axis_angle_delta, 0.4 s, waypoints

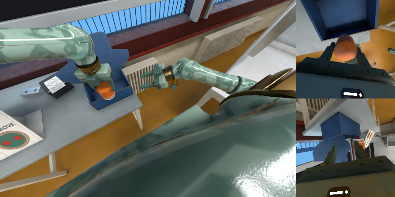R 401 -169 996, 49 75 -44, -85 52 -6, 54. L 432 5 1021, 0 1 -100, -44 -90 0, 63. Base. Camera 113 -34 1386, 42 -25 -87, -50 -86 0

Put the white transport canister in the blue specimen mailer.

right position: 9.0 -3.9 1.8; rotation: -0.53 0.26 0.81 13.1; gripper: 3.8
left position: 7.2 -1.1 -1.2; rotation: -0.02 -0.07 1.00 6.4; gripper: 5.4
base: 0.0 0.0 0.0
